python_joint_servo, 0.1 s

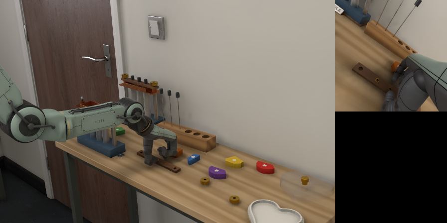R joints -4 19 66 2 -48 -3, 700 66 3, 0 0 -100, 99 11 0, 15, tips 22 33 126, 23 83 130, 8 52 90, -13 49 79. Torso joints 759. Base. Camera -97 -1155 749, 53 77 -36, 81 -58 -5
arm.servo_j([-0.068, 0.324, 1.158, 0.030, -0.834, -0.057])
arm.gripper.move(0.015)
arm.move_thumb(0.022, 0.033, 0.126)
arm.move_index(0.023, 0.083, 0.130)
arm.move_middle(0.008, 0.052, 0.090)
arm.move_ring(-0.013, 0.049, 0.079)
torso.move(0.759)
base.move(0.000, 0.000, 0.000)

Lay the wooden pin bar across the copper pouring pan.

arm.servo_j([-0.067, 0.316, 1.176, 0.030, -0.849, -0.057])
arm.gripper.move(0.023)
arm.move_thumb(0.022, 0.024, 0.130)
arm.move_index(0.023, 0.081, 0.130)
arm.move_middle(0.008, 0.052, 0.089)
arm.move_ring(-0.013, 0.048, 0.079)
